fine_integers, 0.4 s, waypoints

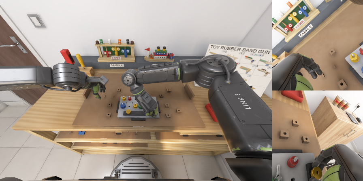R 370 -67 50, 0 -1 -100, -61 -79 1, 20, tips 16 30 124, 24 64 124, 6 66 124, -10 40 64, -21 39 57. L 431 193 127, 0 1 -100, -100 6 0, 34, tips 16 -22 124, 24 -71 125, 6 -71 125, -10 -40 66, -21 -39 59. Base. Head 0 46. Camera 104 2 492, 69 0 -72, 0 -100 0
36983,-6684,5033,29585,-10170,98,1976,1563,3005,12353,2397,6400,12445,589,6561,12439,-953,3987,6356,-2135,3935,5737,43105,19316,12657,-21555,22798,125,3396,1555,-2232,12422,2355,-7141,12498,619,-7116,12480,-973,-4036,6574,-2099,-3896,5931,0,0,0,24,8020

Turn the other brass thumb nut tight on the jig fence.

36935,-6731,5040,23629,-20744,212,476,1763,4791,11768,2230,5591,12243,534,5583,12047,-949,3983,5917,-2086,3933,5489,43041,19306,12704,-21552,22788,113,3382,1541,-2245,12422,2359,-7171,12498,615,-7146,12488,-975,-4035,6574,-2156,-3905,5890,-12,13,-3,20,8020
